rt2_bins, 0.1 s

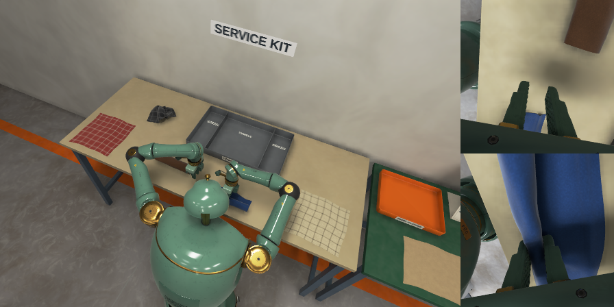R 420 2 28, -28 -1 -96, 96 -3 -28, 17. L 456 207 88, 1 1 -100, 100 -4 1, 22. Base. Camera -241 -193 1287, 59 18 -78, 37 -93 7

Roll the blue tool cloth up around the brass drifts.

0 128 128 128 129 138 128 236 128 128 128 128 128 128 203 128 128 128
